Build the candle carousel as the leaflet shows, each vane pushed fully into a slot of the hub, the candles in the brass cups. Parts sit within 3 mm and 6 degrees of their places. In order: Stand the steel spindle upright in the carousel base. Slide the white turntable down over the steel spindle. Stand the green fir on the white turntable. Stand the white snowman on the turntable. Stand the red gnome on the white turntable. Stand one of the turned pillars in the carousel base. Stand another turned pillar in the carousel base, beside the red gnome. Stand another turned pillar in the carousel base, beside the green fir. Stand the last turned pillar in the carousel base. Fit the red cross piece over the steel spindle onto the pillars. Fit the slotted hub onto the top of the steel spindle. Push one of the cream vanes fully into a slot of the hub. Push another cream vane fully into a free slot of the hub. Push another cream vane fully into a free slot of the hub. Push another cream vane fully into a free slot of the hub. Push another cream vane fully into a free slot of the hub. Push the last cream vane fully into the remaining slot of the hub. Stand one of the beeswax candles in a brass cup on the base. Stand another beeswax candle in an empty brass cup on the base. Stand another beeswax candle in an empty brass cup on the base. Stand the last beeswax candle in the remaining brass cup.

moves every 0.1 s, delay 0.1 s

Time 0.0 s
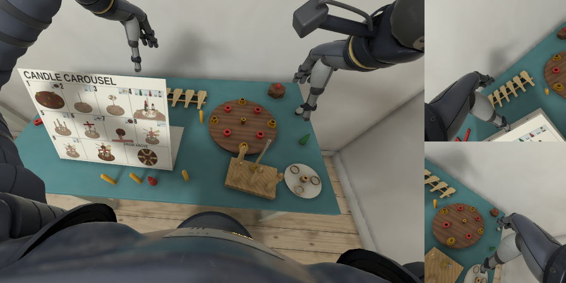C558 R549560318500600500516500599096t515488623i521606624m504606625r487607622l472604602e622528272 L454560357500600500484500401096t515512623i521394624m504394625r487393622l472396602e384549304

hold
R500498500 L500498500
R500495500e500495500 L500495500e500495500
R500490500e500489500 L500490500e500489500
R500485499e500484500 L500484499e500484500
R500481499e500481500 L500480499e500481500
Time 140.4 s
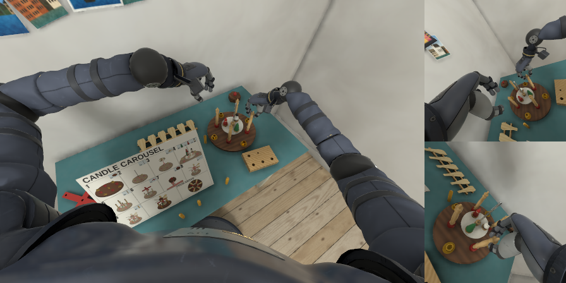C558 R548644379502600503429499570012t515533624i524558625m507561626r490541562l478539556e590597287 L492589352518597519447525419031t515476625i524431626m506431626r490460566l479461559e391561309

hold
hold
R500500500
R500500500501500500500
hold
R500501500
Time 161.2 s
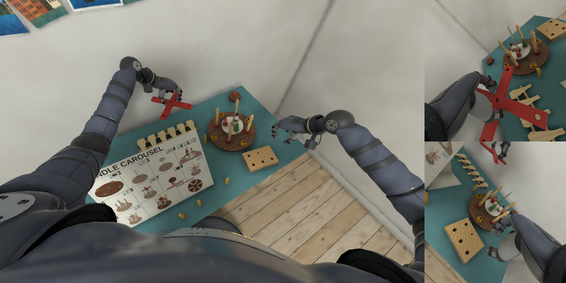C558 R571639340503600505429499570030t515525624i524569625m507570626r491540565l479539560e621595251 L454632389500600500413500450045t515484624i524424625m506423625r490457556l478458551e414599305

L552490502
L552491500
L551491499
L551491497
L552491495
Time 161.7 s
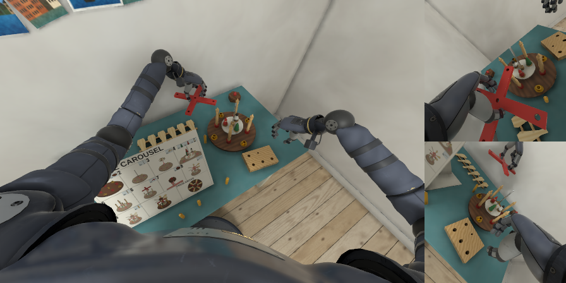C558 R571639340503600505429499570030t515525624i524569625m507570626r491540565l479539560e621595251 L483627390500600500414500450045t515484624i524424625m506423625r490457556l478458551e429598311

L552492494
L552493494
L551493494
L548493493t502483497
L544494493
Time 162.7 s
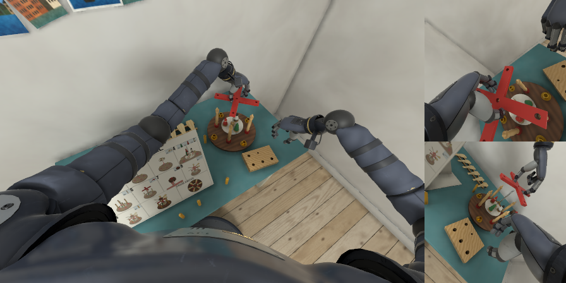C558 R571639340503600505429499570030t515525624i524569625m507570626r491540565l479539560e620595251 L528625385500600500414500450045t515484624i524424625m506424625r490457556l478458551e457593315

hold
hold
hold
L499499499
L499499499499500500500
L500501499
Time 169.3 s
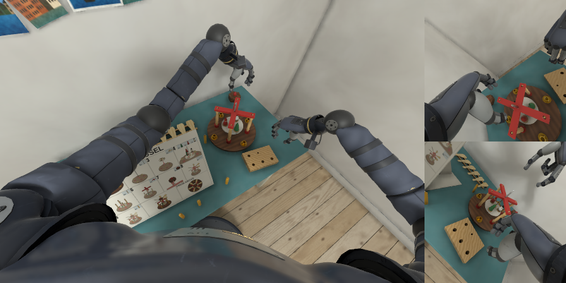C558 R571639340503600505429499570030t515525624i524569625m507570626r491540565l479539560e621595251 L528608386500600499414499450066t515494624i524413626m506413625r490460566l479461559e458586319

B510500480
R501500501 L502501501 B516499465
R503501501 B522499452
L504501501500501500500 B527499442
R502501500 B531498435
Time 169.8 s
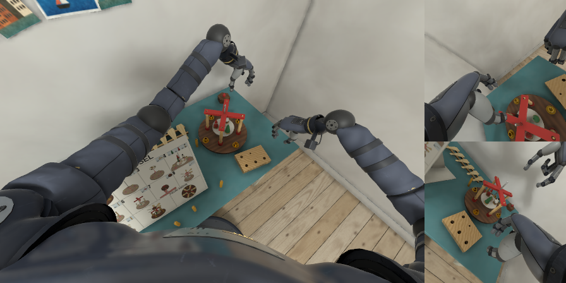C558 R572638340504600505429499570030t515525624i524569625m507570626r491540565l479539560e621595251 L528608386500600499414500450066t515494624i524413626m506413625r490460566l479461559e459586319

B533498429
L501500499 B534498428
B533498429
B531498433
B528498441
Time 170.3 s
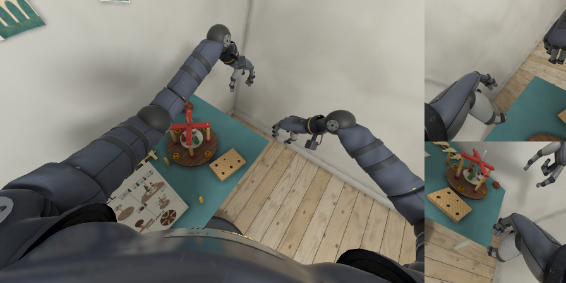C558 R572639340503600505429499570030t515525624i524569625m507570626r491540565l479539560e621594250 L528608385500600499413500451066t515494624i524413626m506413625r490460566l479461559e459586319

L499499499 B523499451
L498499499 B517499463
R498499499 B511499477
L497498498 B505499489
R497499500 L496499499 B501499488
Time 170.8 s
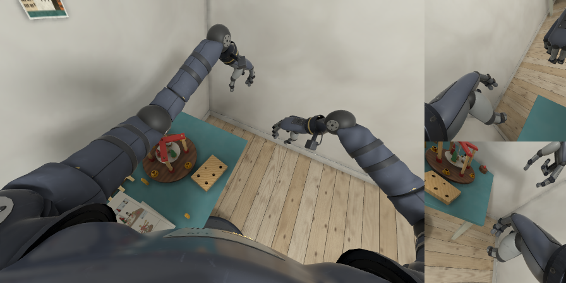C558 R571639340503600505429499570030t515525624i524569625m507570626r491540565l479539560e620594250 L528608385500600499413499451066t515494624i524413626m506413625r490460566l479461559e458586319

L497499499 B499499473
R501499499 L502499499 B500499457
R504500498 B500499451
B500499457
B500499473
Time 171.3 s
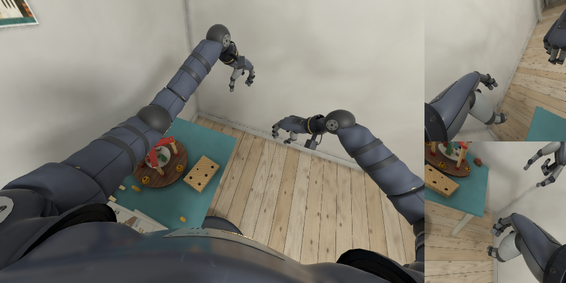C558 R572638340504600505429499570030t515525624i524569625m507570626r491540565l479539560e621595251 L528608386500600499413500451066t515494624i524413626m506413625r490460566l479461559e458586319

hold
R495499501 L494500501
hold
hold
hold
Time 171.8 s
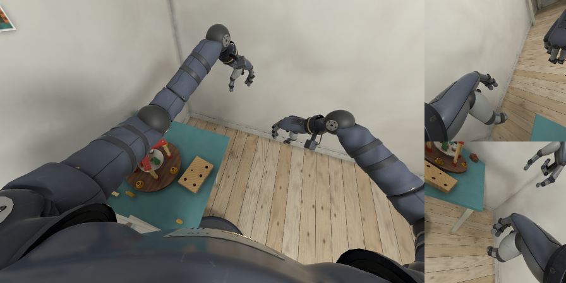C558 R571638340503600505429499570030t515525624i524569625m507570626r491540565l479539560e621595250 L528608386500600499413500450066t515494624i524413626m506413625r490460566l479461559e459586319

hold
hold
hold
hold
hold
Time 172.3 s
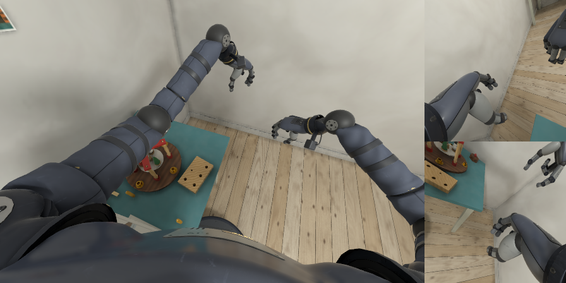C558 R571639340503600505429499570030t515525624i524569625m507570626r491540565l479539560e621595251 L528608386500600499413500451066t515494624i524413626m506413625r490460566l479461559e458586319

L496500500500499500500t500508500i500492500m500492500 B500500500
L489501500500497500500t500510500i500490500m500490500
L478502500500493500500
L468503500500490500500
L459503500500487500500e466513495
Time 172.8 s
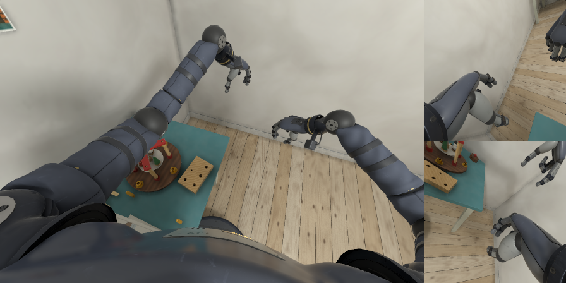C558 R571639340503600505429499570030t515525624i524569625m507570626r491540565l479539560e620595251 L523608386500600499416500446085t515503625i524403626m506403625r490460566l479461559e454589318

L453504500500485500500e458511495
L450505499500484500500e463515490
L448505499499483500500e469517486
L448505499499483500500
L449505499500483501500
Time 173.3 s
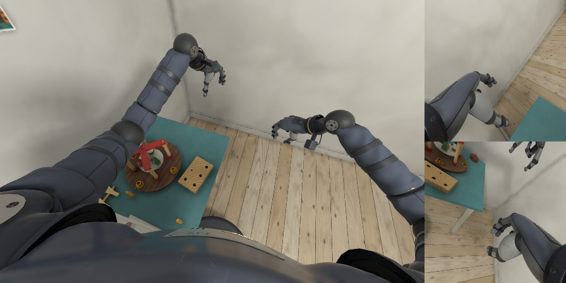C558 R571639340503600505429499570030t515525624i524569625m507570626r491540565l479539560e621595251 L498610386501600500435500424086t515504624i524403626m506403625r490460566l479461559e435597313

L449505499500483501500
L449505499500483501500
L449505499500483500500
L449505499500483500500
L448505499500482501500
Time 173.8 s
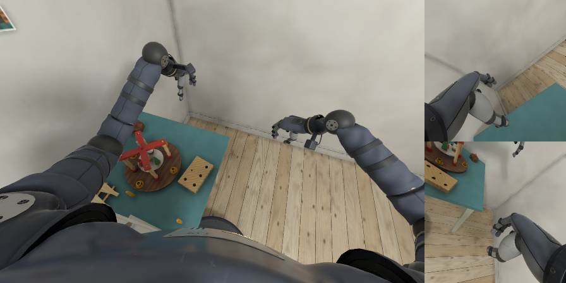C558 R571639340503600505429499570030t515525624i524569625m507570626r491540565l479539560e621595251 L469613385501600500463500407086t515504624i524403626m506403625r490460566l479461559e419602305

L449505499499483501500
L449506499499483500500
L449508499500483500500
L450510499500483501500
L451513500500484501500
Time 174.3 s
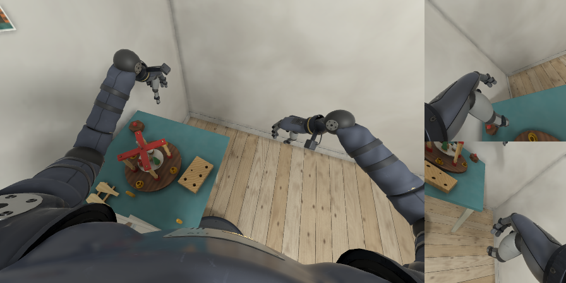C558 R571639340503600505429499570030t515525624i524569625m507570626r491540565l479539560e621595251 L441617385501600500495500400086t515504624i524403626m506403625r490460566l479461559e407604296

L452518501500485500500
L454522501500486500500
L456526502500487501500
L458529502500488501500
L461533503500489501500
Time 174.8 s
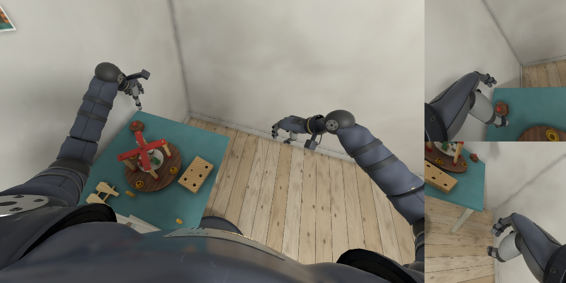C558 R571639340503600505429499570030t515525624i524569625m507570626r491540565l479539560e621595251 L415627385500600500523500403086t515504624i524403626m506403625r490460566l479461559e399605288

L465537504500490500500
L470541504500492500500
L473543504501494501500
L477545505501496501500
L481545505500497500500
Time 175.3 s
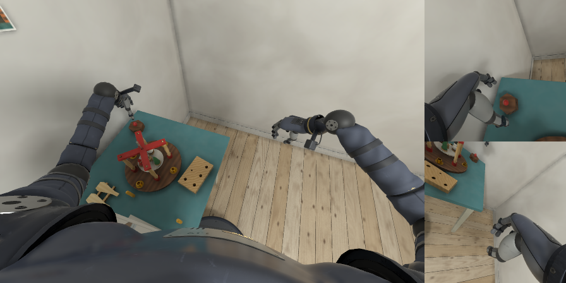C558 R571639340503600505429499570030t515525624i524569625m507570626r491540565l479539560e621595251 L396648387500600500539500408086t515504624i524403626m506403625r490460566l479461559e399607285

L486540505
L491533504501499501500
L495523503
L498514501
L500506501
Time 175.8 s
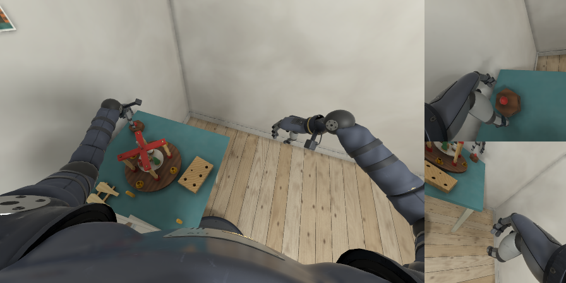C558 R571639340503600505429499570030t515525624i524569625m507570626r491540565l479539560e621595251 L389668389500600500542500409086t515504624i524403626m506403625r490460566l479461559e404609287

hold
hold
hold
L500503500
L500507500
L500512500
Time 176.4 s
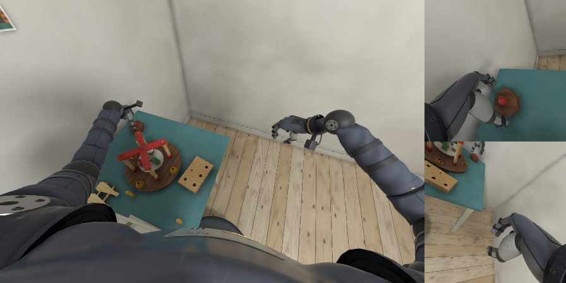C558 R571639340503600505429499570030t515525624i524569625m507570626r491540565l479539560e621595251 L389670390500600500542500409086t515504624i524403626m506403625r490460566l479461559e405609288

L500515500
L500517500
L501517500
L501514500
L500509500
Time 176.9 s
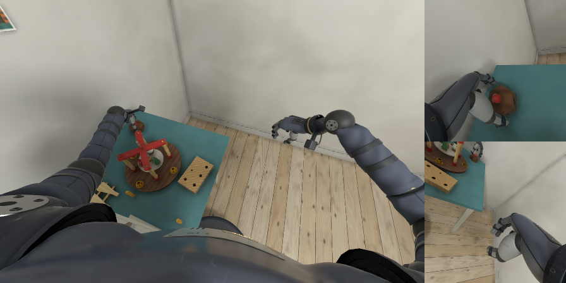C558 R571639340503600505429499570030t515525624i524569625m507570626r491540565l479539560e621595251 L389678390500600500542500409086t515504624i524403626m506403625r490460566l479461559e408609290

hold
hold
hold
Lt500495500i500504500m500505500
hold
Lt500496500i500504500m500505500
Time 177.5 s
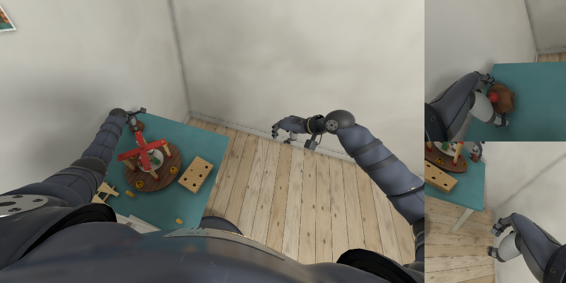C558 R571639340503600505429499570030t515525624i524569625m507570626r491540565l479539560e621595251 L389680390500600500542500409084t515503625i524404626m506404625r490460566l479461559e409609291

Lt500496500i500504500m500505500
Lt500496500i500504500m500505500
Lt500496500i500504500m500505500
Lt500496500i500504500m501500500
Lt500501500i500504500
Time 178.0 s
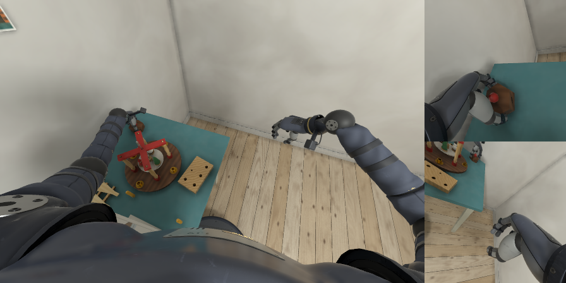C558 R571639340503600505429499570030t515525624i524569625m507570626r491540565l479539560e621595251 L389680390500600500542500409070t515496625i523411626m506411625r490460566l479461559e409609291

Lt500497500i500501500m500502500
Lt500490500i500504500m500506499r500500498l500500498
Lt501482499i500507500m500509499r500500497l501500497
Lt501482499i499508500r500500497
Lt501481499i499509500m500510499r500500497l501499497
Li499510500r500500497
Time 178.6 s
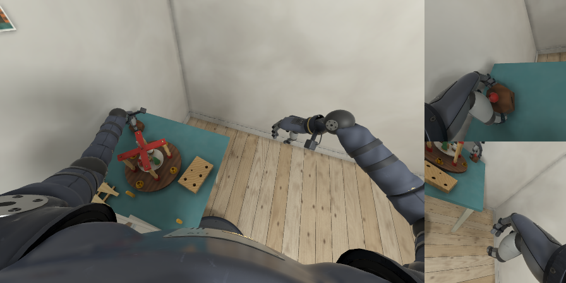C558 R571639340503600505429499570030t515525624i524569625m507570626r491540565l479539560e621595251 L389680390500600500542500409067t516494624i524412625m507412625r490460563l479461557e409609291

L500498500t500482499r500500497l500500498
L500496500r500500497l500500498
L499491500
L500487499r500499497l500499498
L500487499
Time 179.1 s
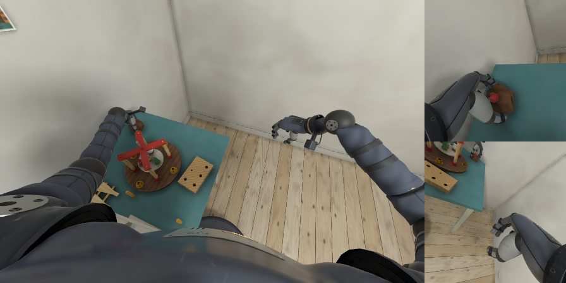C558 R571639340503600505429499570030t515525624i524569625m507570626r491540565l479539560e621595251 L389678390500600500542500409067t515494624i524412625m507412625r490460559l479460553e408609290

L500490500
L500493500r499499499l500499499
L500497500
hold
Lr500498499
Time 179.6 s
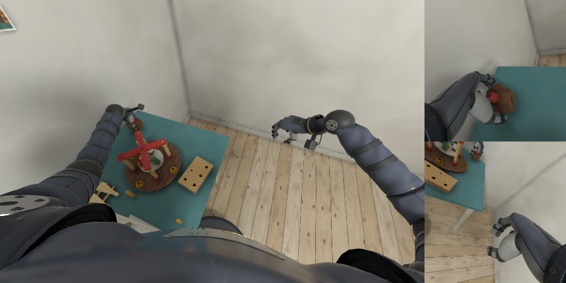C558 R571639340503600505429499570030t515525624i524569625m507570626r491540565l479539560e621595251 L389674390500600500542500409067t515494624i524412625m507412625r490458556l478458551e407609289

hold
L500498498
L499494494500501499500
L498488486500503499500
L497482478500506500500
L495475470500508500500
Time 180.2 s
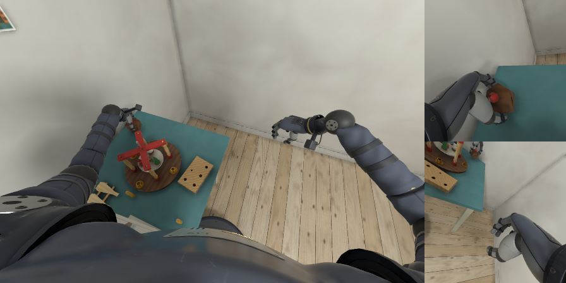C558 R571639340503600505429499570030t515525624i524569625m507570626r491540565l479539560e621595250 L388671385500600500539500408067t515494624i524412625m507412625r490457556l478458551e403610285

L494469463500509500500e463491459
L495466459500510500500
L497465458500511499500
L502463460499512499500
L510462463499513500500
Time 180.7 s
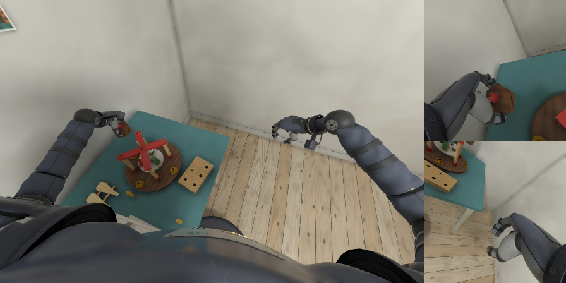C558 R571639340503600505429499570030t515525624i524569625m507570626r491540565l479539560e621595251 L386654365500600501522501402067t515494624i524412625m507412625r490457556l478458551e385605263

L519463467499514500500
L527464471499514499500
L533465474500514499500
L536466476500514500500
L537468476499514500500
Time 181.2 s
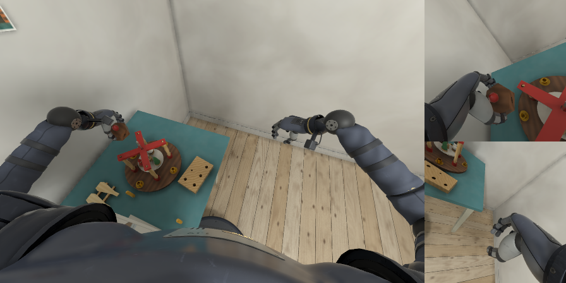C558 R571639340503600505429499570030t515525624i524569625m507570626r491540565l479539560e621595251 L400634348500600501496501400067t515494624i524412625m507412625r490457556l478458551e374593248

L538471475499514499500
L538474475499514499500
L535476477500513499500t502481499m499510499
L529483481500510500500
L522494486500507500500
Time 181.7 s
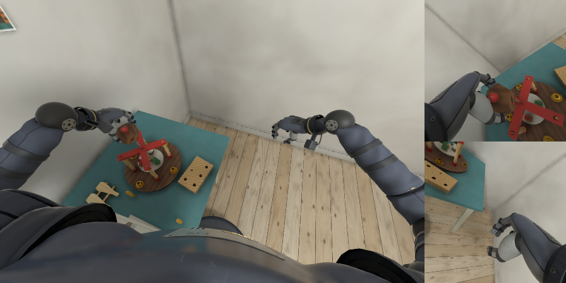C558 R571639340503600505429499570030t515525624i524569625m507570626r491540565l479539560e621595251 L420620335500600501471501404067t516494624i523412625m506412625r490457556l478458551e371588245

L514503492500505499500
L507508496499503499500
L502508499
L500504500
Lt500481499
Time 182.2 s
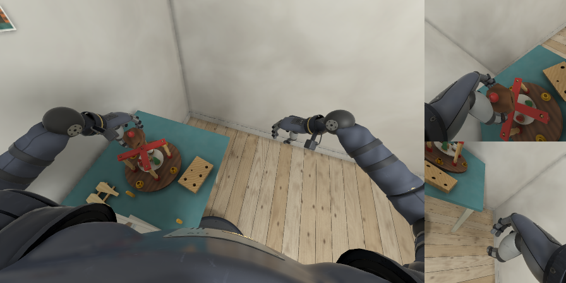C558 R571639340503600505429499570030t515525624i524569625m507570626r491540565l479539560e621595251 L425622332501600500465500406067t516494624i523412625m506413625r490457556l478458551e371589244

hold
hold
L500501500
L500502500501500501500
L500502500
L501501500
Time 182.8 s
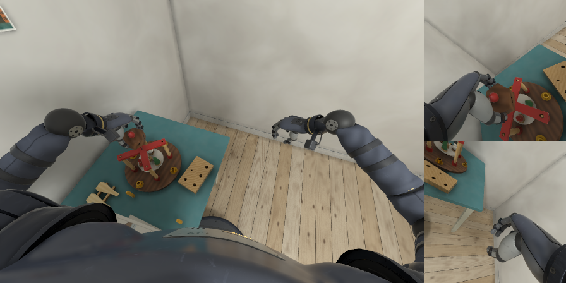C558 R571639340503600505429499570030t515525624i524569625m507570626r491540565l479539560e621595251 L425623332500600501465501406067t516494624i523412625m506413625r490457556l478458551e372589244

L501502500t499481499i500509500m500510499
L500504500
L500505500
L500504499
hold
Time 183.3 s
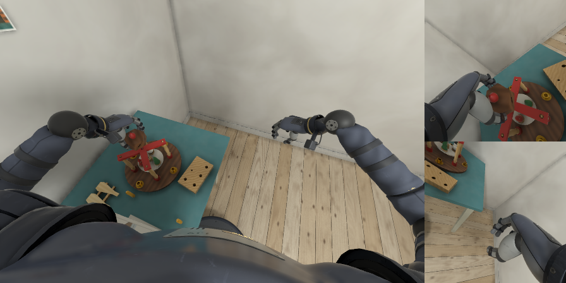C558 R571639340503600505429499570030t515525624i524569625m507570626r491540565l479539560e621595251 L425625332500600501465501406067t515494624i524412625m506412625r490457556l478458551e372590243

L500500500
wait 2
L500503500
L500506500
L500507499
L500507499
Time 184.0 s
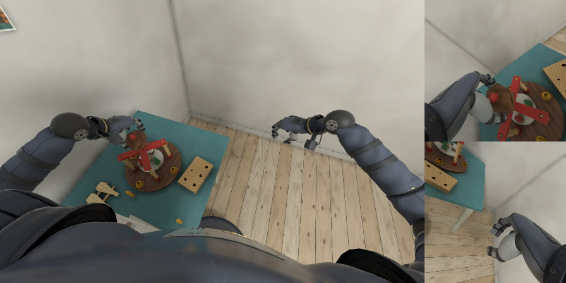C558 R571639340503600505429499570030t515525624i524569625m507570626r491540565l479539560e621595251 L425626332500600501465501406067t515494624i524412625m506412625r490457556l478458551e372590243

L500507500
L500506500
L500503500
Lt502481499i499509500m500510499
hold
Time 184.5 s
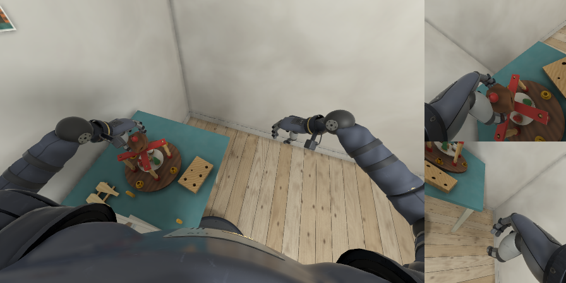C558 R571639340503600505429499570030t515525624i524569625m507570626r491540565l479539560e621595251 L425630332500600501465501406067t515494624i524412625m506412625r490457556l478458551e373592242

hold
Lt500491500i500505500m500505500
Lt499500500i501500500m499500500
Lt499501500i500498500m500498500
Lt500502500i500497500m500497500
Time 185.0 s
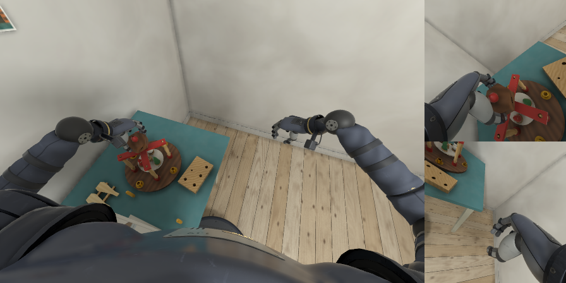C558 R571639340503600505429499570030t515525624i524569625m507570626r491540565l479539560e621595251 L425630332500600501465501406069t515495624i524412625m506412625r490457556l478458551e373592242

Lt500503500i500496500m500496500
Lt500507500i500493500m500493500r500501502l500501501
Li500494500r500504503l500502504
Lm500496500r500501505l500501503
Lr500501503l501501505
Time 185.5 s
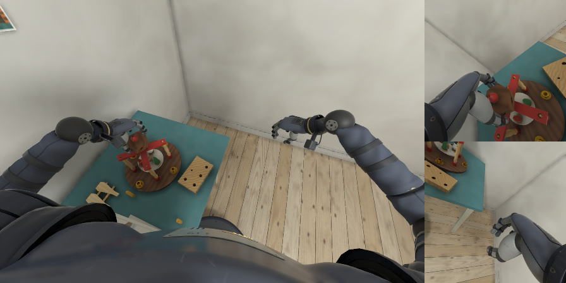C558 R571639340503600505429499570030t515525624i524569625m507570626r491540565l479539560e621595251 L425630332500600501465501406083t515503624i524404626m506404625r490459558l478460553e373592242

Lr500499505
Ll501501504
Lr500499503l500500502
Lr500500502l500500502
hold
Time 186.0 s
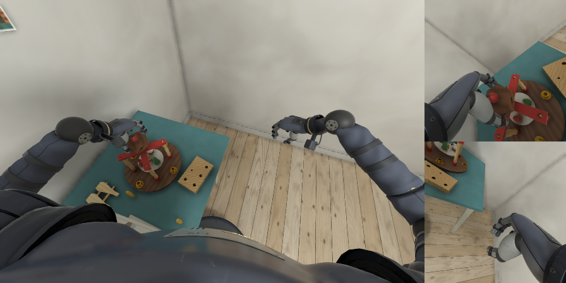C558 R571639340503600505429499570030t515525624i524569625m507570626r491540565l479539560e621595251 L425630332500600501465501406086t515504624i524403625m506403625r490459564l479461559e373592242

Lr500501501
L500499500r500501501
L500496500
L500490500
L500483500
L500480499
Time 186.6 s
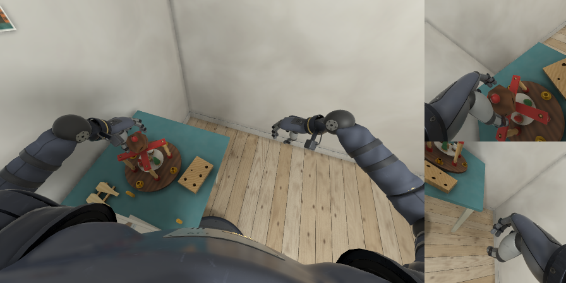C558 R571639340503600505429499570030t515525624i524569625m507570626r491540565l479539560e621595251 L425627332500600501465501406086t515504624i524403625m506403625r490460566l479461560e373591242

L500479500
L500482500
L500488500
L500493500
hold
